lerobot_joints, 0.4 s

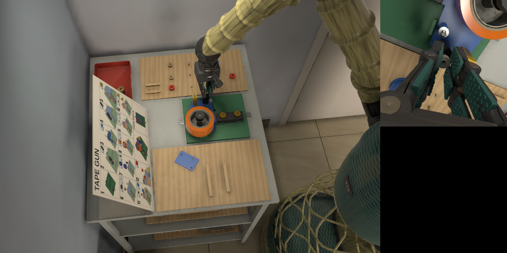R joints 147 7 -24 121 17 -27 41, 580 -447 115, 1 0 -100, 98 18 1, 13. Torso joints 662. Base. Camera 682 320 1286, -2 -46 -89, -100 7 -1
{"j1.pos": 147.2, "j2.pos": 7.0, "j3.pos": -24.0, "j4.pos": 121.1, "j5.pos": 16.7, "j6.pos": -26.8, "j7.pos": 41.0, "grip.pos": 12, "t1.pos": 661.7, "forward.pos": 0.0, "left.pos": 0.0, "turn_left.pos": 0.0}

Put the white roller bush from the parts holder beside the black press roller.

{"j1.pos": 146.3, "j2.pos": 7.6, "j3.pos": -23.6, "j4.pos": 121.0, "j5.pos": 16.9, "j6.pos": -25.8, "j7.pos": 40.8, "grip.pos": 7, "t1.pos": 661.7, "forward.pos": 0.0, "left.pos": 0.0, "turn_left.pos": 0.0}
